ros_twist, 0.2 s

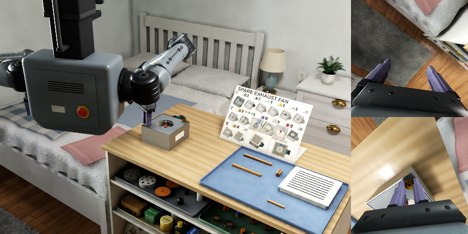R 499 -113 114, 0 1 -100, 73 68 1, 23. L 331 401 181, 1 0 -100, 0 -100 0, 94. Base. Camera -1196 -618 1004, 88 18 -44, 21 -98 2

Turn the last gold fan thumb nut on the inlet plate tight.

right_twist: {linear: {x: 0.002, y: 0.001, z: 0.000}, angular: {x: 0.00, y: 0.00, z: 0.00}}
right_gripper: {position: 0.000}
left_twist: {linear: {x: 0.000, y: 0.000, z: 0.000}, angular: {x: 0.00, y: 0.00, z: 0.00}}
left_gripper: {position: 0.094}
cmd_vel: {linear: {x: 0.000, y: 0.000}, angular: {z: 0.00}}
